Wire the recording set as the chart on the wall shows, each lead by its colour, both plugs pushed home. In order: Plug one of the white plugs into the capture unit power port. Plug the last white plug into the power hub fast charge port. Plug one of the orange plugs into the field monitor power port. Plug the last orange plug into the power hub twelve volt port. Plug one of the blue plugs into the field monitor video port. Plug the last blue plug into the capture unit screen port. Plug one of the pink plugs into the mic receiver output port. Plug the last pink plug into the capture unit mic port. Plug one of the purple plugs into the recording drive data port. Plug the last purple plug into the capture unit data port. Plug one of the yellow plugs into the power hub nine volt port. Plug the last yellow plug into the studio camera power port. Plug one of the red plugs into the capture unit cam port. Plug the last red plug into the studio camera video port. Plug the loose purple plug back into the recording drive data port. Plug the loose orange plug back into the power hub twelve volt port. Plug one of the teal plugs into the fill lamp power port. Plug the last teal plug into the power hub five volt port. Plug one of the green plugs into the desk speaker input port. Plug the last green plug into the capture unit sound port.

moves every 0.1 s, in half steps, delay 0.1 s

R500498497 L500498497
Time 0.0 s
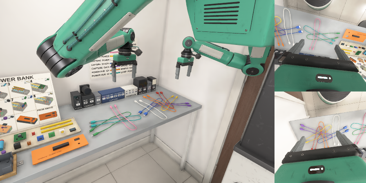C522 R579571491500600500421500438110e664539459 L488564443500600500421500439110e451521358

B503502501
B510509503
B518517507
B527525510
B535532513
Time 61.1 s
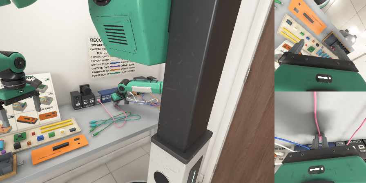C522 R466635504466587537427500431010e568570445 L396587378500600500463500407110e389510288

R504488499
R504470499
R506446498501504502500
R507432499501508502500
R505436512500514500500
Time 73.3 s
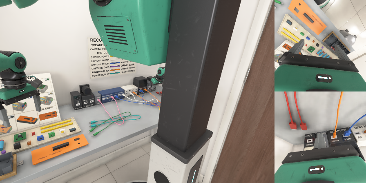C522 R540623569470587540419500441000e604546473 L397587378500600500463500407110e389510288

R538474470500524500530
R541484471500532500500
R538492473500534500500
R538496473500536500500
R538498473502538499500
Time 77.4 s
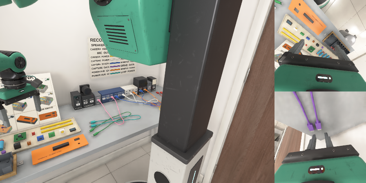C522 R616633525549587505490500600030e585567431 L397587378500600500463500407110e389510288

R473504496
R468500496
R465500496
R468502496
R475506498
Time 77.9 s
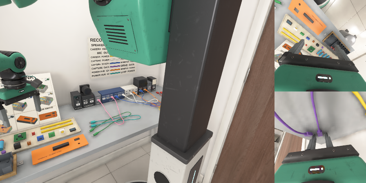C522 R609635524549587505490500600030e581568430 L397587378500600500463500407110e389510288

R486506499
R494506500501500502470
hold
R502504499
hold
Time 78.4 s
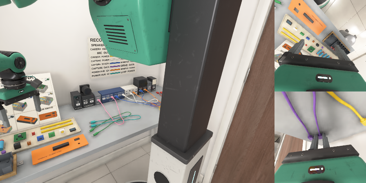C522 R606635524550587505490499599015e579569430 L397587378500600500463500407110e389510288

hold
hold
R502486499498500501500
R499466498498498501500
R496450501500486500500
R494446502500474500500e533490474
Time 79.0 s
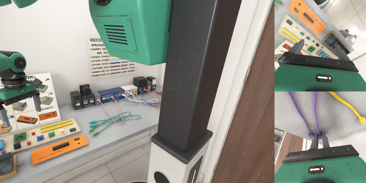C522 R605632524549587505489500599015e579569429 L397587378500600500463500407110e389510288

R488448505500468500500e540488476
R481456511500464500500
R473466518500462500500
R465474524500462500500
R461484528500462500500
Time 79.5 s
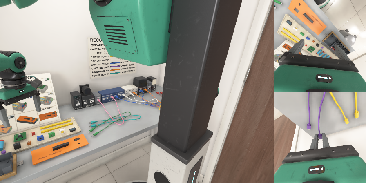C522 R600619526546587520460500591015e588566423 L397587378500600500463500407110e389510288

R459492529501462502500
R458498528500462503500
R460500527498462501500e529488515
R458500528500462500500e530486517
R457500529501462502500
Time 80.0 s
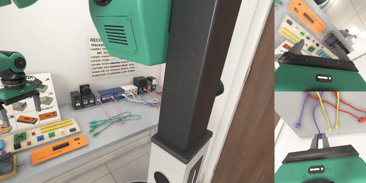C522 R589617534535587535429500571015e594563425 L397587378500600500463500407110e389510288

R457500529501462502500
R458498528500462500500
R458498528500462500500
R460500527500462503500
R458500528500462503500
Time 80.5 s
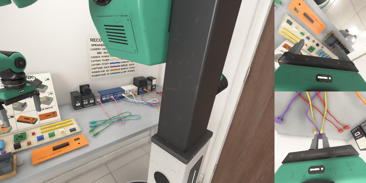C522 R576617542521586546409500541015e601560432 L397587378500600500463500407110e389510288

R458498528500462500500
R458496528500464500500
R458498528500464503500
R459498529501462502500
R459496529500462500500e524474553
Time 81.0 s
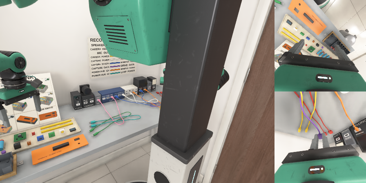C522 R564617550503587550400500506015e607555442 L397587378500600500463500407110e389510288

R457496529500462500500
R457498529500462503500
R460500527500462503500
R460500527500462500500
R461506528500462500500
